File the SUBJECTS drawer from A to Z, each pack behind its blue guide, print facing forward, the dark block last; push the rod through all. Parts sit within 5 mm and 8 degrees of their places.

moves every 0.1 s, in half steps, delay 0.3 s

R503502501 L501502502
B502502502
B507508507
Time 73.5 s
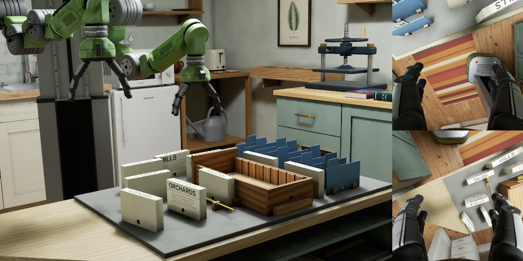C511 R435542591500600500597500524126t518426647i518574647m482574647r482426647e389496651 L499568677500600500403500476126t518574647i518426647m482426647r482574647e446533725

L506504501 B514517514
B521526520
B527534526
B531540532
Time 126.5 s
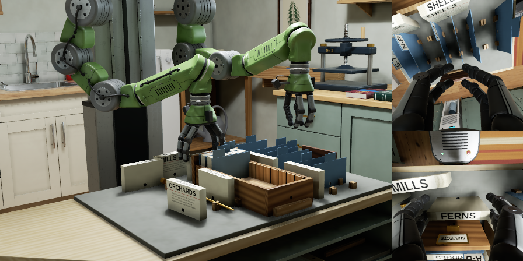C511 R501594632500600500582500557110t518438647i518563648m482570647r482432647e430551655 L576573637500600499469501595015t518515646i518484646m482484647r482516647e524532690

R498462501t500501500i500498500
R498454501
R498456501
R498470501
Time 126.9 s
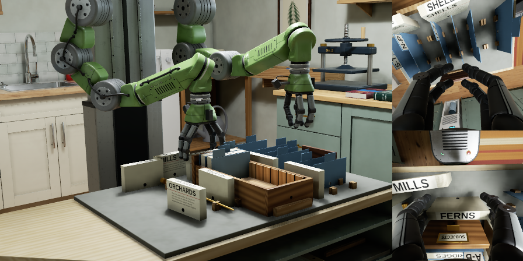C511 R501592632500600500582500557094t518441649i518552650m482568647r482432647e431550655 L576573637500600499469501595015t518515646i518484646m482484647r482516647e524532690

R498486501
hold
hold
hold
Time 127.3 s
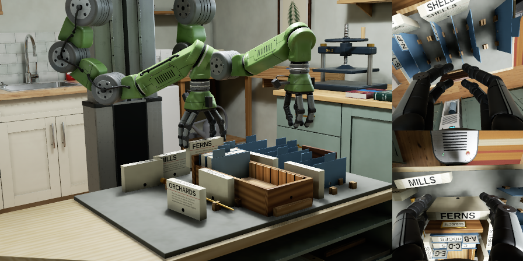C511 R501583632500600500582500557093t518442649i518551650m482568647r482432647e432545654 L576573637500600499469501595015t518515646i518484646m482484647r482516647e524532690

hold
B500502500
B500504500
B500506500
B500507500
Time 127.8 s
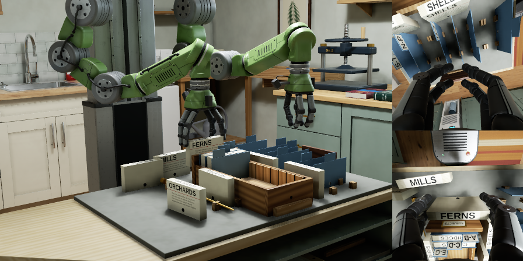C511 R501583632500600500582500557093t518442649i518551650m482568647r482432647e432545654 L576573637500600499469501595015t518515646i518484646m482484647r482516647e524532690

B500508500
B500508500
B500509500
B500510500
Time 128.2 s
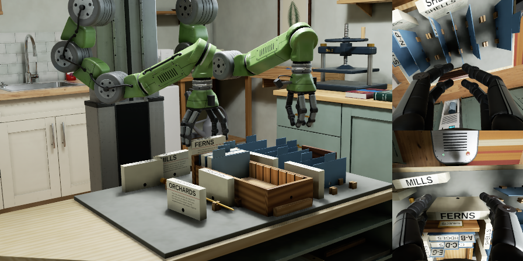C511 R504583634500600500582500557093t518442649i518551650m482568647r482432647e434545656 L578573639500600499469501595015t518515646i518484646m482484647r482516647e526532692

B500510500
B500510500
B500510500
B500510500
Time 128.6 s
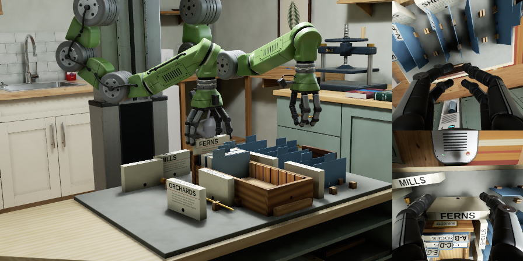C511 R507583636500600500582500557093t518442649i518551650m482568647r482432647e437545658 L581573641500600499469501595015t518515646i518484646m482484647r482516647e529532694

B500509500
B500507500
B500506500
B500505500
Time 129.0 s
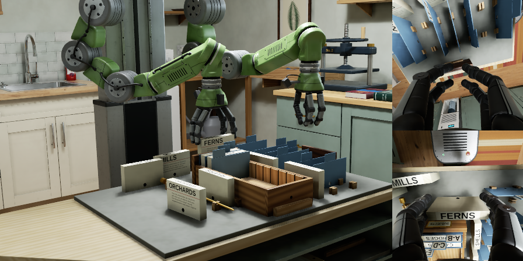C511 R511583639500600500582500557093t518442649i518551650m482568647r482432647e440545661 L585573644500600499469501595015t518515646i518484646m482484647r482516647e532532696

B500504500
hold
hold
B500501500
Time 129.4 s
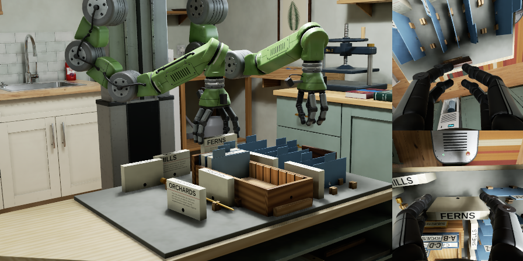C511 R513583640500600500582500557093t518442649i518551650m482568647r482432647e443545662 L587573645500600499469501595015t518515646i518484646m482484647r482516647e535532698

B500503500
B500505499
B500506499
B500507500
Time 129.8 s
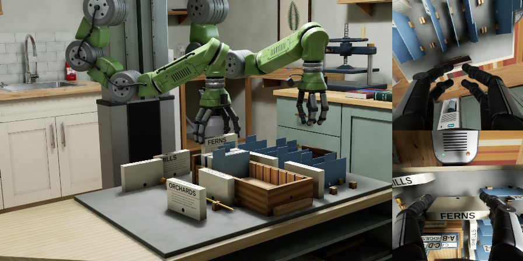C511 R513583640500600500582500557093t518442649i518551650m482568647r482432647e443545663 L587573645500600499469501595015t518515646i518484646m482484647r482516647e535532698

B501509501
B501510500
B500510500
B500510500
